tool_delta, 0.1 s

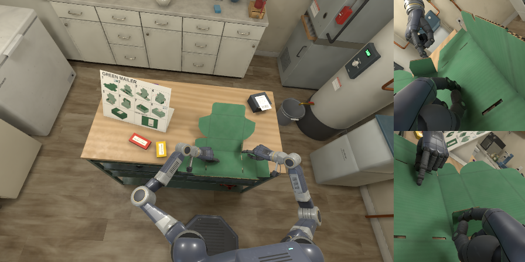R 427 1043 369, -17 98 12, -79 -21 57, 0, tips 33 78 94, 29 109 121, 6 40 64, -10 38 59, -22 38 55. L 167 1095 363, 23 97 12, -97 22 2, 0, tips 33 -78 94, 29 -110 122, 5 -40 64, -10 -37 59, -22 -38 54. Base. Camera 1972, 8 89 45, 100 -9 0

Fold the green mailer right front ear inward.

R480482499492504484500t500500500i500500500m500500500r500500501l500500500 L502507513493500502500t500500500i500526505m500500500r500500501l500500500 B500500500
